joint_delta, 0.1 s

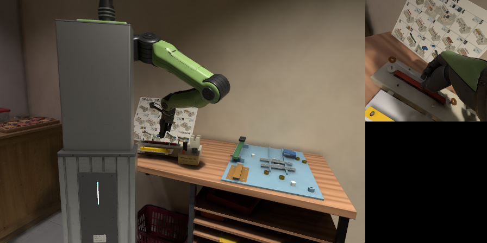R joints -56 48 144 -50 63, 225 -231 921, 0 20 -98, 98 -19 -4, 2, tips 15 39 124, 24 57 125, 7 55 125, -10 40 63. Torso joints 804. Base. Camera -941 -207 1235, 97 -11 -20, -11 -99 4

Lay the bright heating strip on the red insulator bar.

R527418499459399498t500504499i500499500m500499499r500500500 B500500500
